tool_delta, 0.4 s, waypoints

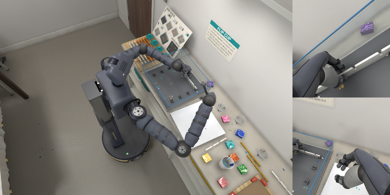R 391 1057 607, -28 89 36, 91 12 40, 18, tips 15 30 124, 23 63 126, 6 63 126, -10 40 66, -21 39 60. L 348 1242 936, 10 99 4, -86 11 -50, 2, tips 15 -38 124, 24 -54 126, 7 -55 125, -10 -43 56, -22 -42 51. Base. Camera 1274, 0 87 50, 100 0 0

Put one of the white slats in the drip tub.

R500500500500500500501t500500500i500500500m500500500r500500500l500500500 L500501501500500500498t502488496i498506498m500504498r500501500l500500500 B500500500
